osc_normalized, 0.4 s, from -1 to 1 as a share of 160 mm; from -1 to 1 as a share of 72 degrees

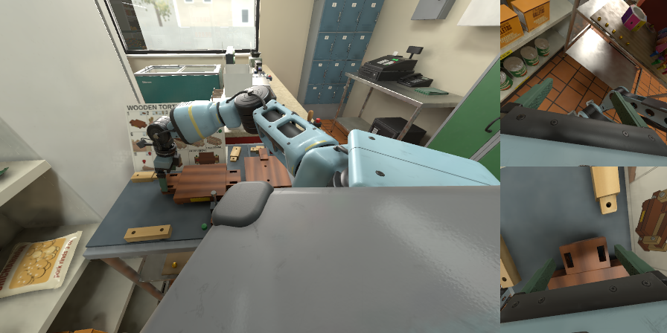R 622 -387 890, 18 11 -98, 48 -88 -1, 110. L 188 209 717, 47 -57 -67, -63 -75 20, 110. Base. Head -66 40. Camera 136 -78 1347, 31 -70 -64, -92 -40 0

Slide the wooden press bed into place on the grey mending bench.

[0.001, 0.000, -0.056, 0.000, 0.000, 0.000, -1.00, 0.000, 0.000, 0.000, 0.000, 0.000, 0.000, -1.00, 0.000, 0.000, 0.000, 0.000, 0.000]
